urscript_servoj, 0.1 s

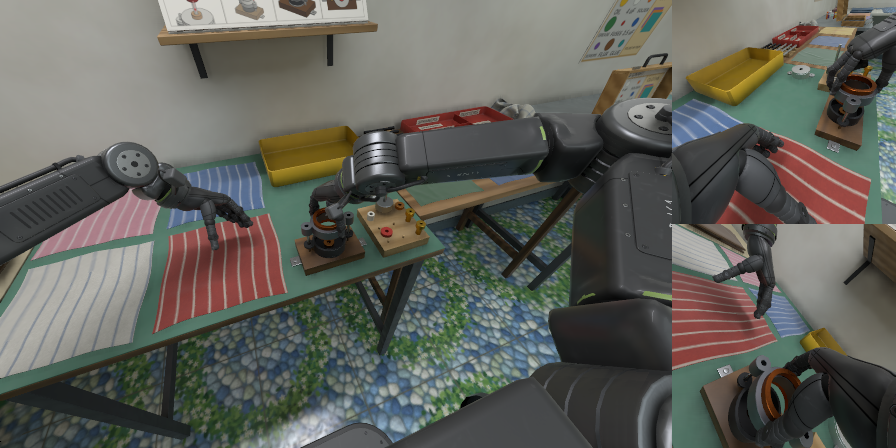R joints 112 55 -110 126 -112 57 -123, 484 -140 101, 1 0 -100, 93 38 0, 67, tips 12 0 105, 20 81 106, 5 80 106, -8 36 47, -18 36 43. L joints 90 34 -90 81 113 -64 15, 536 50 84, -52 -23 -83, -72 63 28, 81, tips 13 10 103, 18 -89 104, 3 -90 105, -11 -90 102, -24 -88 86. Torso joints 594. Base. Head -20 45. Camera 131 -29 466, 66 -24 -71, -34 -94 0
servoj([1.9474, 0.9539, -1.9185, 2.1909, -1.9617, 1.0032, -2.1437]) # right
rq_move(42) # right
set_thumb([0.012, 0.000, 0.105]) # right
set_index([0.020, 0.081, 0.106]) # right
set_middle([0.005, 0.080, 0.106]) # right
set_ring([-0.008, 0.036, 0.047]) # right
set_little([-0.018, 0.036, 0.043]) # right
servoj([1.5661, 0.5906, -1.5667, 1.4204, 1.9806, -1.1233, 0.2612]) # left
rq_move(0) # left
set_thumb([0.013, 0.010, 0.103]) # left
set_index([0.018, -0.089, 0.104]) # left
set_middle([0.003, -0.090, 0.105]) # left
set_ring([-0.011, -0.090, 0.102]) # left
set_little([-0.024, -0.088, 0.086]) # left
set_torso([0.594])
set_base([0.000, 0.000, 0.0000])
set_head([-0.3499, 0.7844])

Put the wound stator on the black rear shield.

servoj([1.9438, 0.9542, -1.9197, 2.1921, -1.9686, 1.0021, -2.1407]) # right
rq_move(90) # right
set_thumb([0.013, 0.029, 0.104]) # right
set_index([0.019, 0.071, 0.108]) # right
set_middle([0.005, 0.063, 0.104]) # right
set_ring([-0.009, 0.036, 0.047]) # right
servoj([1.5661, 0.5916, -1.5668, 1.4223, 1.9803, -1.1226, 0.2619]) # left
set_head([-0.3488, 0.7830])
